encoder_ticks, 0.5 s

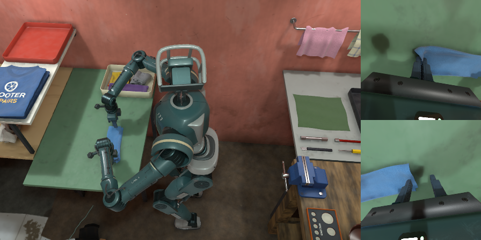R joints 83 38 -99 103 81 -80 58, 438 -154 831, 0 -4 -100, 14 -99 4, 47. L joints 63 38 -79 110 70 -83 79, 405 102 819, 2 -14 -99, 15 -98 14, 3. Torso joints 363. Base. Camera -63 914 2274, 7 -61 -79, -100 -9 -1
2994,2486,917,3225,2965,1138,2711,47,2766,2483,1146,3304,2839,1100,2944,3,363,0,0,2048

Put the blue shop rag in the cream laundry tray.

3002,2484,936,3234,2987,1133,2715,47,2766,2483,1145,3303,2839,1099,2944,2,363,0,0,2048
